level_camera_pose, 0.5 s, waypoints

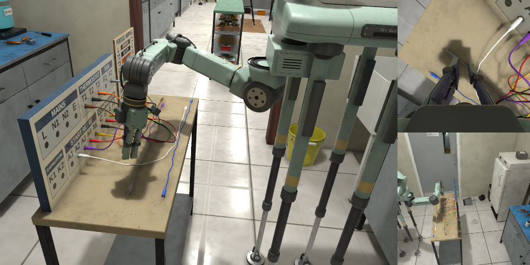R -187 514 788, -16 98 -9, -58 -2 81, 18. Base. Camera 1410, 2 49 87, 100 -4 0
R453629447484598491442498581018 B500500500

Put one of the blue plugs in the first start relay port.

R473630438495599486404499528018
